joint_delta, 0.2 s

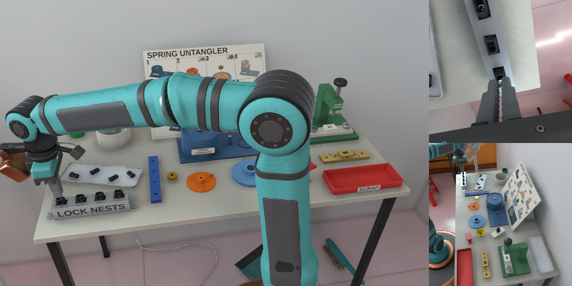R joints -51 3 104 0 73 -26, 452 480 88, 0 0 -100, -98 22 0, 6. Base. Camera -351 371 771, 74 -30 -60, -38 -93 0

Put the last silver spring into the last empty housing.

R500502505500493500501 B500500500
